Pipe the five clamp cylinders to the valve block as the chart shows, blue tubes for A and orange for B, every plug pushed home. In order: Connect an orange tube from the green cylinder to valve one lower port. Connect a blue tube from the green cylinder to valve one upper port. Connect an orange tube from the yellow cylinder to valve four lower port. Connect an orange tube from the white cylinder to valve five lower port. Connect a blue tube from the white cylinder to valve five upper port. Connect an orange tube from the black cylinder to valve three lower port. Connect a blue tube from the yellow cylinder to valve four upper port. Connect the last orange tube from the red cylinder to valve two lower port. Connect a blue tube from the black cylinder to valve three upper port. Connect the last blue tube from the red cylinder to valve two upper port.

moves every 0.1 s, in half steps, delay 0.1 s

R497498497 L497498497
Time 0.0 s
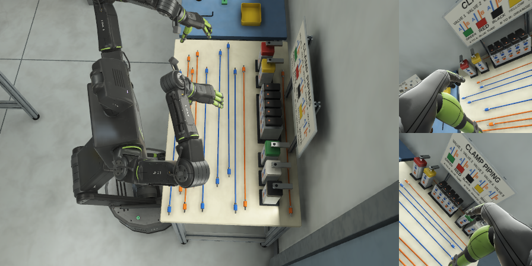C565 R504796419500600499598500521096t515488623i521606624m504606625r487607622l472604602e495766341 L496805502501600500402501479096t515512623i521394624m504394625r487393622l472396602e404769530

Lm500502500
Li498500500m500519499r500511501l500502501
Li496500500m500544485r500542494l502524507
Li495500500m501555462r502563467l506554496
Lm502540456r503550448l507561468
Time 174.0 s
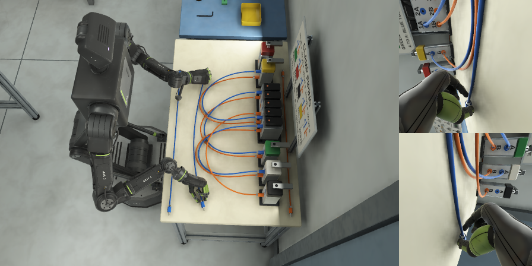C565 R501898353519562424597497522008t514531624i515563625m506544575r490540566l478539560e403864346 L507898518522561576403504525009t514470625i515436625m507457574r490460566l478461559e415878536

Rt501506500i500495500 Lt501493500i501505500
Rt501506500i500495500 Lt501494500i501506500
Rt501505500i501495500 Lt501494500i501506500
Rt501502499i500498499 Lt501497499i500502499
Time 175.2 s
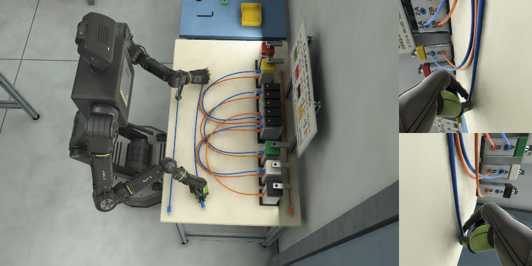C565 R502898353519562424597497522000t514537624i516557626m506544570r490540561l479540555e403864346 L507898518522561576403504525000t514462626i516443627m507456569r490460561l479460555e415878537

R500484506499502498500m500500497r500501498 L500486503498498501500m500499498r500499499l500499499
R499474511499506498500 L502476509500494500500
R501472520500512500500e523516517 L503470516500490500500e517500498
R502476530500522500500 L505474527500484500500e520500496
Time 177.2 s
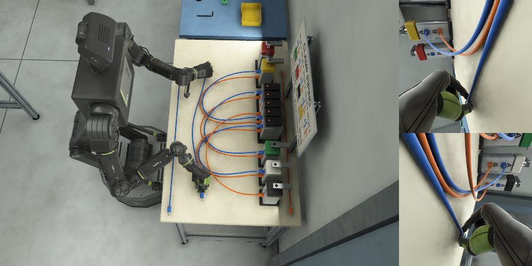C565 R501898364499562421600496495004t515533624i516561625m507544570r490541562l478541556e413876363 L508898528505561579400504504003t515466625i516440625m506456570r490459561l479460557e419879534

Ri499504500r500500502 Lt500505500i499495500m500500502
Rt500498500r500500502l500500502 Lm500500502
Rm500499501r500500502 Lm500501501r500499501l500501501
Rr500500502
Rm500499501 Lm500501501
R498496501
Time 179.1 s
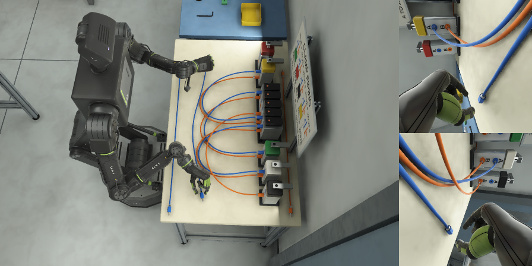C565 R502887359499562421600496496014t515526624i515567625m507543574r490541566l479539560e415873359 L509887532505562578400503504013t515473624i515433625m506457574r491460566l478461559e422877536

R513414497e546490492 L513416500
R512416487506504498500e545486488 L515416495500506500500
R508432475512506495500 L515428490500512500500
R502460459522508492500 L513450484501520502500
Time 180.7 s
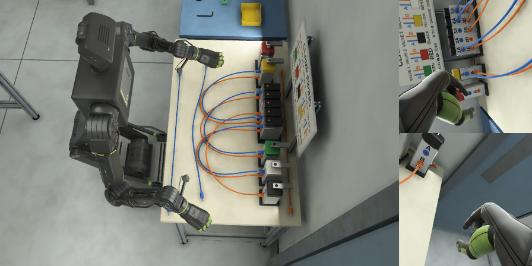C565 R502870319512599489590485459014t515526624i515567625m507543574r490541566l479539560e415869352 L524860514555561558427501568013t515473624i515433625m506457574r491460566l478461559e435867549

R491500437532512485500 L514486480498532501500
R492500438532512485500 L514486480500532500500
R492500438534512487500 L514486480500530500500
R491500437532512488500 L514484480500530500500
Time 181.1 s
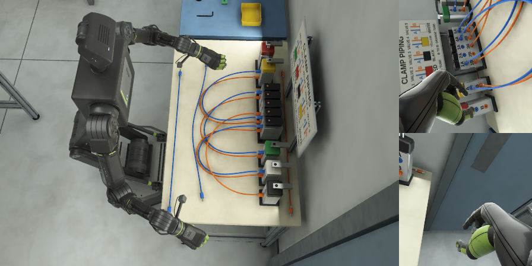C565 R501871307522597513584488448014t515526624i515567625m507543574r490541566l479539560e418867350 L528857509566561544444501583013t515473624i515433625m506457574r491460566l478461559e438862555

R492502438532514488500 L514486480500530500500
R492502441532514488500 L514486480498530501500
R491502447529512488500 L513488484498526501500
R493500461521508490500 L508490488500520500500
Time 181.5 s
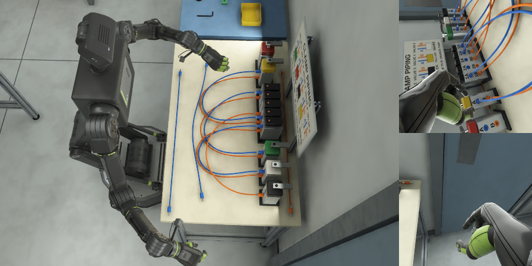C565 R500871294532588534578495438014t515526624i515567625m507543574r490541566l479539560e422863345 L532855503573561529463500593013t515473624i515433625m506457574r491460566l478461559e441857559

R495498475513506494500 L505492493500514500500
R497496490 L502496499
hold
R498496501500500500500 L498498501
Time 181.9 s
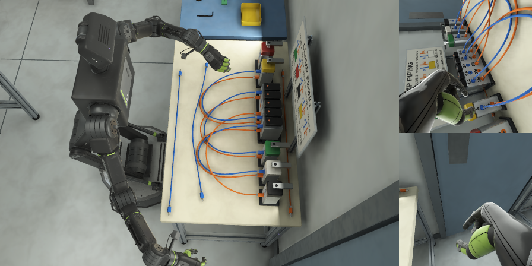C565 R500871291536585538577497436014t515526624i515567625m507543574r490541566l479539560e423861344 L533854502575562524469500595013t515473624i515433625m506457574r491460566l478461559e442855560

hold
hold
B500500501
B499496507
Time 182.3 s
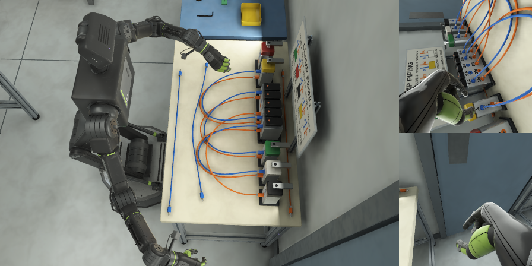C565 R500871291536585539577497436014t515526624i515567625m507543574r490541566l479539560e423861344 L533854502575562524469500595013t515473624i515433625m506457574r491460566l478461559e442855560

B498488518
B497479531
B496471543
B495464553
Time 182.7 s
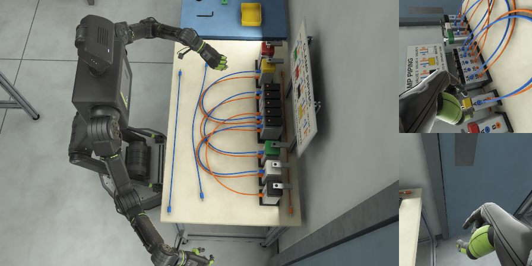C565 R509871293533585541581497441014t515526624i515567625m507543574r490541566l479539560e428861340 L528854506573562529463500593013t515473624i515433625m506457574r491460566l478461559e436855557

B495458562
R499500498 B495454569
B494451574
B494450576
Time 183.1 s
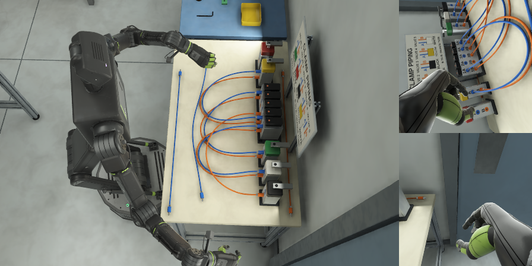C565 R540871299523585547592497461014t515526624i515567625m507543574r490541566l479539560e451861327 L511854510565562545443500582013t515473624i515433625m506457574r491460566l478461559e408855540

B495450575
B495452573
B495455568
B495459561
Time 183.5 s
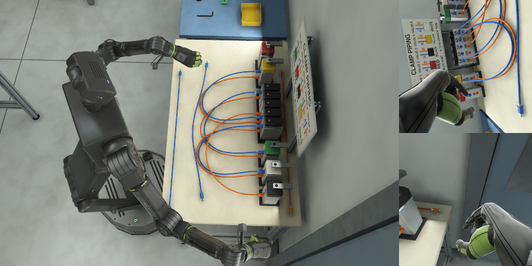C565 R568872311512585551598497482014t515526624i515567625m507543574r490541566l479539560e475861320 L493854511554561558427500568013t515473624i515433625m506457574r491460566l478461559e386855518

B495465553
B496472542
B497480530
B498489517
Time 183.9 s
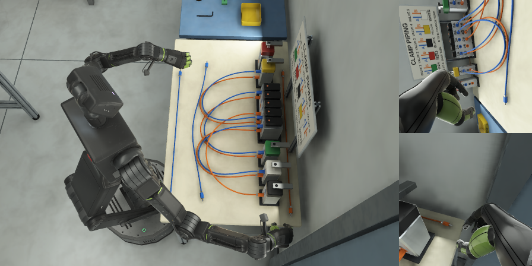C565 R583871322505585552600497495014t515526624i515567625m507543574r490541566l479539560e490861319 L483854510546561564418500558013t515473624i515433625m506457574r491460566l478461559e375855503

hold
hold
hold
hold
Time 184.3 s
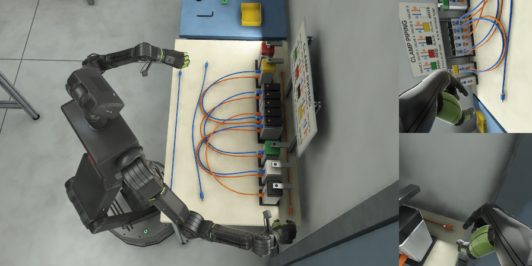C565 R584871324505585552600497496014t515526624i515567625m507543574r490541566l479539560e491861319 L482854511545562565418500557013t515473624i515433625m506457574r491460566l478461559e375855502

hold
R506508500 L499498498
R511518507
R522532513
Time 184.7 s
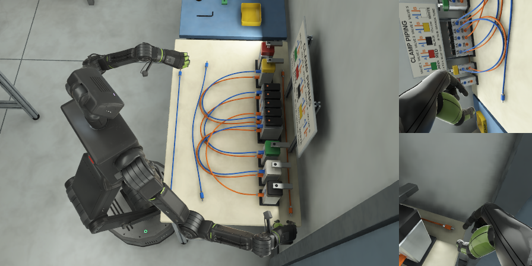C565 R585873323505585552600497496014t515526624i515567625m507543574r490541566l479539560e491861319 L482854511545561565418500557013t515473624i515433625m506457574r491460566l478461559e375855502

R531544515
R536552514
R534548513
R526536509
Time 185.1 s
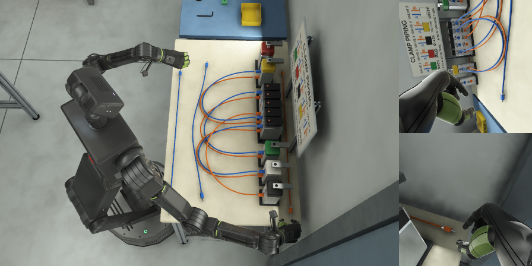C565 R592883327504585553600497496014t515526624i515567625m507543574r490541566l479539560e495860322 L482854511545562565418500557013t515473624i515433625m506457574r491460566l478461559e375855502

R516522507
R505510503
hold
R497496500
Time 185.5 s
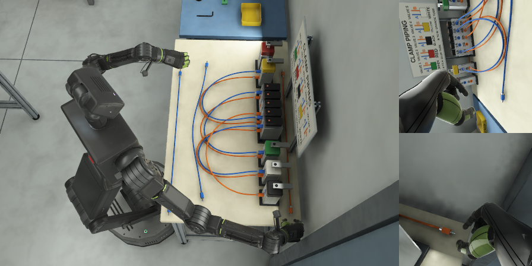C565 R596888328505585553600497496014t515526624i515567625m507543574r490541566l479539560e498858324 L482854511545562565418500557013t515473624i515433625m506457574r491460566l478461559e375855502

hold
R498496501502500499500
hold
R501500507i500501500
R504506517
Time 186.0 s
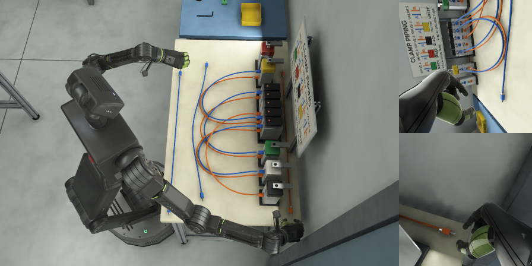C565 R596888328505585553600496496014t515526624i515567625m507543574r490541566l479539560e498858324 L482854511545562565418500557013t515473624i515433625m506457574r491460566l478461559e375855502

R509516532
R514524544
R512528545
R506530534
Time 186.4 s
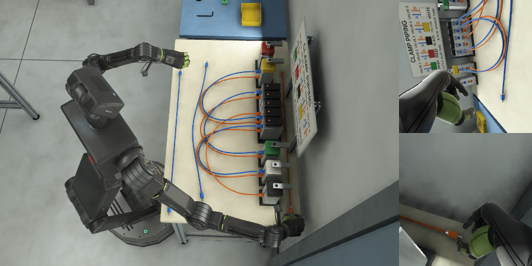C565 R599893336505585553600497496014t515526624i515567625m507543574r490541566l479539560e500859329 L482854511545562565418500557013t515473624i515433625m506457574r491460566l478461559e375855502

R501526523
R498516513
R497506505
hold
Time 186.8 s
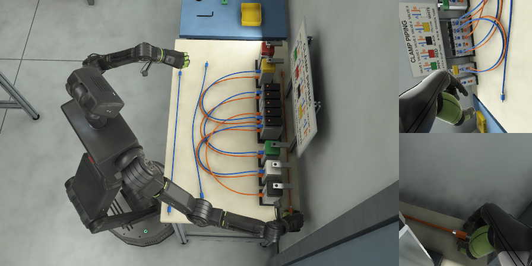C565 R600897339505584553600496496014t515527624i515567625m507543574r490541566l479539560e500860331 L482854511545561565418500557013t515473624i515433625m506457574r491460566l478461559e375855502

hold
hold
Rt499503500i500496500
R498500501
R497498500t499504500i500496500
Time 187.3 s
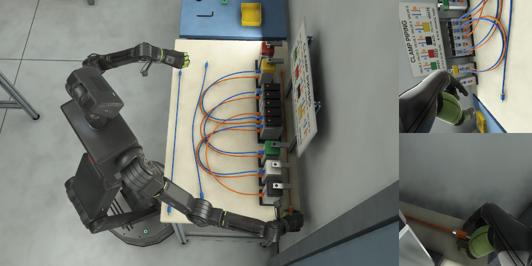C565 R600897340505585553600497496012t516528624i515566625m507543574r490541566l479539560e500860331 L482854511545562565418500557013t515473624i515433625m506457574r491460566l478461559e375855502

R497498500t499504500i500495500
hold
Rt499503500i500495500
R494498500502494499500t499504500i500495500
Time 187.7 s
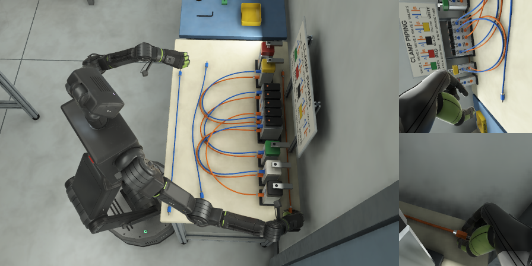C565 R600897340505585553600497496005t516532624i515560626m507543574r490541566l479539560e500860331 L482854511545562565418500557013t515473624i515433625m506457574r491460566l478461559e375855502

R493498501502486499500t499504500i500495500
R489500502500476500500t500501500i501497499
R481500503498466501500t500505498i501492497m500500498r500500498l500500498
R480500501497462500500m500500497r500500497l501500497
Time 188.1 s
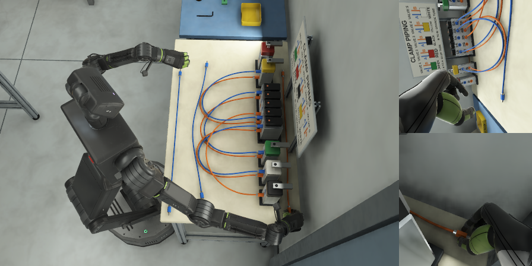C565 R598897340498584554600496509003t516533625i516559626m507543574r490541566l479539560e501857329 L482854511545562565418500557013t515473624i515433625m506457574r491460566l478461559e375855502

R482500500499466498500t499507498i501491497m500500497 L497498500
R485500489500478500500m500500497r500500497l501501497
R490500477500490500500m500500497r500500497
R494498463497500500500
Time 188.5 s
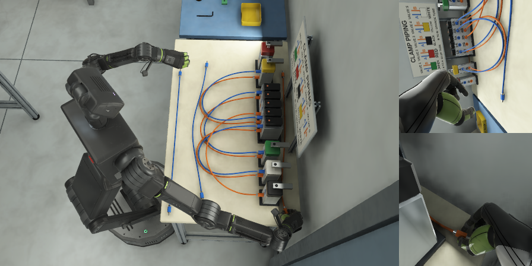C565 R594897338488585552595495530002t517534624i516558625m507544570r491541562l479540556e508848326 L482854511545562565418500557013t515473624i515433625m506457574r491460566l478461559e375855502

R496498456496508498500m500500497r499500497l500500498
R495498454496514498500
R490498458494518500500m500500497r500501498l500500498
R490498467494516500500
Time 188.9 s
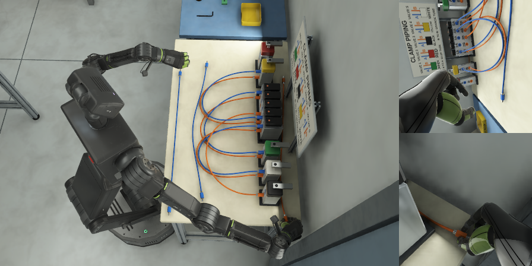C565 R594897330492586550597495523002t516533624i516558625m507544567r490541559l479540554e506848323 L482854511545562565418500557013t515473624i515433625m506457574r491460566l478461559e375855502

R492498478496510498500
R494498490499506498500m500501499r499501499l500501499
hold
hold
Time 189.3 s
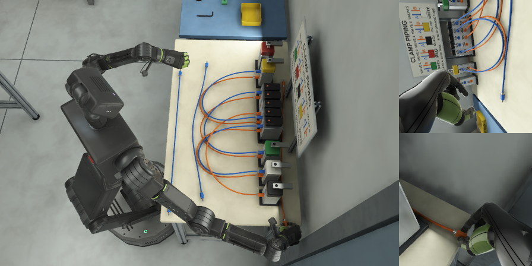C565 R593897325496587549598495517003t516533624i516558625m507544565r490542558l478541552e501853321 L482854511545562565418500557013t515473624i515433625m506457574r491460566l478461559e375855502

hold
R501498504500506500500
R505498509500514500500
R509498516502524499500
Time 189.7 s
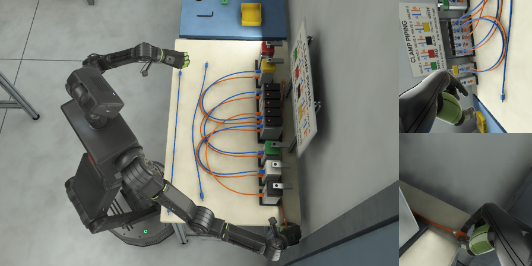C565 R593897326497587549599496514003t516533624i516558625m507545565r490542558l478541552e501853321 L482854511545561565418500557013t515473624i515433625m506457574r491460566l478461559e375855502

R513498521504532499500
R514498525504534499500
R514498525504536499500
R514498525503536497500
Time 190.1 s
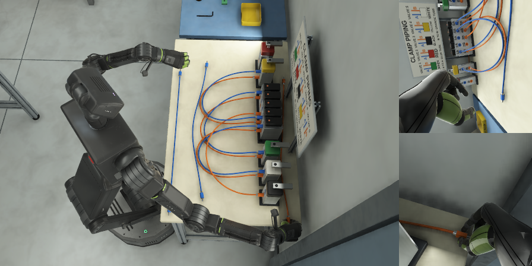C565 R597897330508586550599496491003t515533624i516558625m507545565r490542558l478541552e497860325 L482854511545562565418500557013t515473624i515433625m506457574r491460566l478461559e375855502

R513498521503536497500
R511498509503534497500
R509496498502528499500
R505496485497524500500
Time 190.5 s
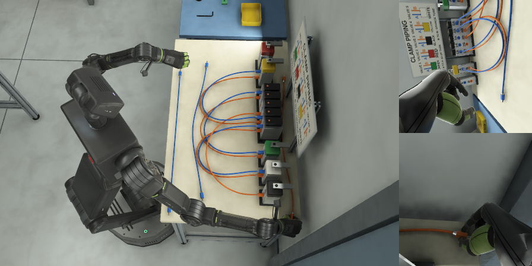C565 R601897333523585548593495464003t515533624i516557625m507545565r490542558l478541552e493866333 L482854511545562565418500557013t515473624i515433625m506457574r491460566l478461559e375855502

R502496475496520501500
R500498476496514501500t502505499i501496499
R500498484498510501500i501497500m500500501r500500501l500500501
R499498493m500499502r500500502l501499502
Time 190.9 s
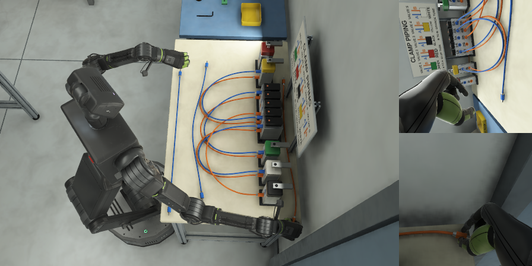C565 R601897328527586543588495453002t515534624i516557625m507545565r490542558l478541552e493867334 L482854511545561565418500557013t515473624i515433625m506457574r491460566l478461559e375855502

Ri500497499
Rm500500502
hold
hold
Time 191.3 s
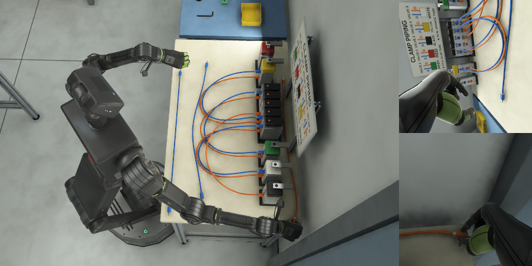C565 R602897328527586543588496453002t516534624i516557625m507544567r490542560l479540554e493867334 L482854511545562565418500557013t515473624i515433625m506457574r491460566l478461559e375855502

R498498504500496500500
R500498513502492499500
R501500523506486498500
R502500533509480495500
R503500537509476495500
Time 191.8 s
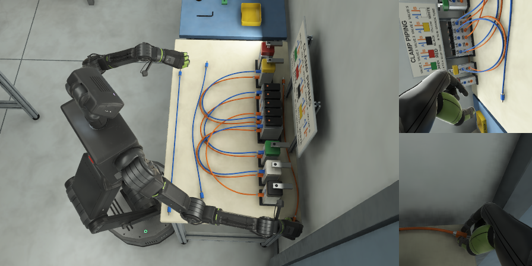C565 R602897330525585546591496458002t516534624i516558626m507544568r490542560l479540554e493866334 L482854511545561565418500557013t515473624i515433625m506457574r491460566l478461559e375855502

R503500537509474498500
R501500538507472499500i501495499
R500502537507472499500t501506498i501494498m500500499
R499500533506470500500i501493498r500500499l500501499
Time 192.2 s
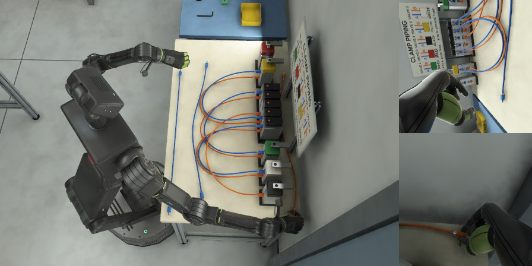C565 R602897340516581556597495478002t516534624i516557626m507544568r490542560l479540554e497862333 L482854511545562565418500557013t515473624i515433625m506457574r491460566l478461559e375855502

R496502529504468499500t501507498m500500498
R491502521503466500500r500500498
R486500512501464502500m500500498l500500499
R484502506498464501500
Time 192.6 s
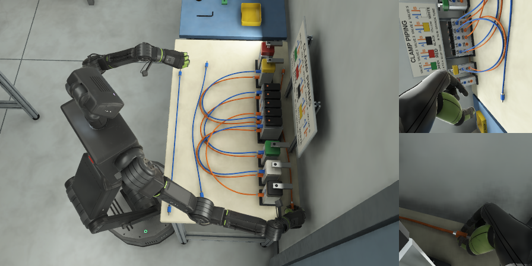C565 R601897345502580561600495502001t516535624i516557626m507544566r490542558l478541553e504855331 L482854511545561565418500557013t515473624i515433625m506457574r491460566l478461559e375855502

R484502503500466500500
R486502502500472500500
R487502500498482501500
R490502501498490501500
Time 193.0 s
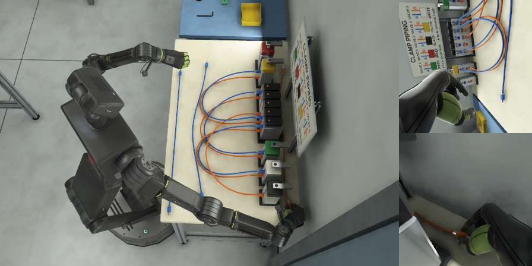C565 R599897346490579560597494523001t517535624i516557626m507544565r490542558l478541552e510846329 L482854511545562565418500557013t515473624i515433625m506457574r491460566l478461559e375855502

hold
hold
hold
R495502491498506501500
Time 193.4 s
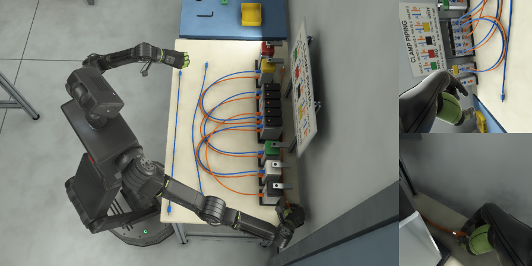C565 R598897346488579560596495527001t517535624i516557626m507544565r490542558l478541552e512843329 L482854511545561565418500557013t515473624i515433625m506457574r491460566l478461559e375855502

R493502480496512501500
R490500464492518499500
R487500451490526501500
R487500445490528501500
